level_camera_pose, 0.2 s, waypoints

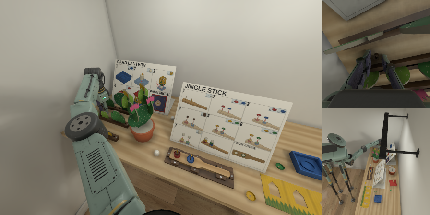R -356 515 621, -7 100 6, 77 9 -64, 28. Base. Camera 546, 0 62 78, 100 0 0
R411629405493600506577509436028 B500500500

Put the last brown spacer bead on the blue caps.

R411630405493600506577509437028
